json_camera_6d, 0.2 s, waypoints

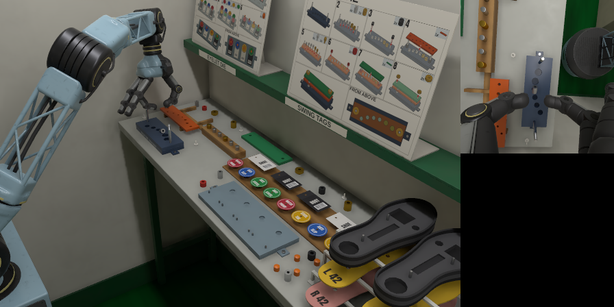R -233 -152 1570, 9 95 28, -83 23 -51, 25, tips 0 -26 157, 30 124 158, 0 22 159, -30 123 158. Base. Camera 783, -1 -86 -51
{"arm": {"position": [-0.233, -0.152, 1.570], "rotation": [0.554, 0.186, -0.811, -0.827, 0.233, -0.511], "gripper": 0.025, "thumb": [0.000, -0.026, 0.157], "index": [0.030, 0.124, 0.158], "middle": [0.000, 0.022, 0.159], "ring": [-0.030, 0.123, 0.158]}, "base": [0.000, 0.000, 0.000]}

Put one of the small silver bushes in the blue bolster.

{"arm": {"position": [-0.232, -0.149, 1.572], "rotation": [0.572, 0.179, -0.800, -0.813, 0.251, -0.525], "gripper": 0.026, "thumb": [0.000, -0.026, 0.157], "index": [0.030, 0.125, 0.157], "middle": [0.000, 0.023, 0.160], "ring": [-0.030, 0.124, 0.157]}, "base": [0.000, 0.000, 0.000]}
